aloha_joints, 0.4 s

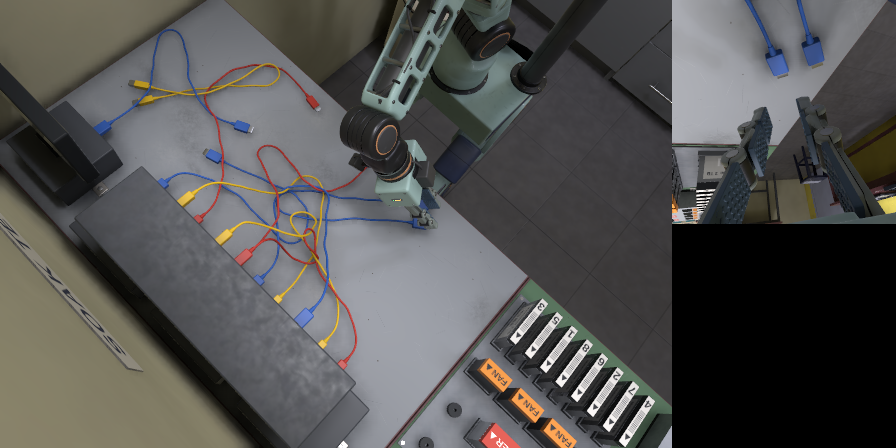R joints 17 22 32 98 22 77 -118, 416 197 906, -31 48 -82, -83 -55 -1, 30. Torso joints 163. Base. Camera 851 229 1786, -31 -15 -94, -69 71 12
[0.304, 0.375, 0.551, 1.716, 0.385, 1.335, -2.057, 0.22, 0.163, 0.000, 0.000, 0.000]

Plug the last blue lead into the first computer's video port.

[0.297, 0.451, 0.544, 1.737, 0.342, 1.279, -2.122, 0.19, 0.163, 0.000, 0.000, 0.000]
